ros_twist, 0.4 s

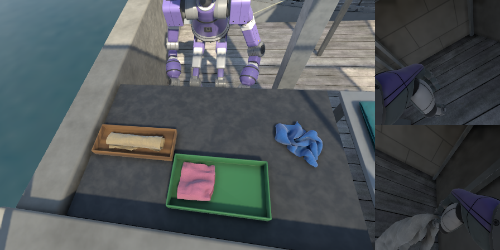R 389 -257 383, 4 -1 -100, 94 -33 4, 0, tips 17 44 122, 21 57 125, 5 55 125, -13 51 121. L 452 223 419, -9 -13 -99, -100 0 9, 39, tips 15 -20 124, 21 -74 125, 4 -74 125, -13 -74 122. Base. Camera 1281 130 1647, -51 -17 -85, -15 98 -11

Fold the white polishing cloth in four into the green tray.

right_twist: {linear: {x: 0.000, y: 0.000, z: 0.000}, angular: {x: 0.00, y: 0.00, z: 0.00}}
right_gripper: {position: 0.000}
right_thumb: {thumb_x: 0.000, thumb_y: 0.000, thumb_z: 0.000}
right_index: {index_x: 0.000, index_y: 0.000, index_z: 0.000}
right_middle: {middle_x: 0.000, middle_y: 0.000, middle_z: 0.000}
right_ring: {ring_x: 0.000, ring_y: 0.000, ring_z: 0.000}
left_twist: {linear: {x: 0.000, y: 0.000, z: 0.000}, angular: {x: 0.00, y: 0.00, z: 0.00}}
left_gripper: {position: 0.039}
left_thumb: {thumb_x: 0.000, thumb_y: 0.000, thumb_z: 0.000}
left_index: {index_x: 0.000, index_y: 0.000, index_z: 0.000}
left_middle: {middle_x: 0.000, middle_y: 0.000, middle_z: 0.000}
left_ring: {ring_x: 0.000, ring_y: 0.000, ring_z: 0.000}
cmd_vel: {linear: {x: -0.038, y: -0.031}, angular: {z: 0.000}}
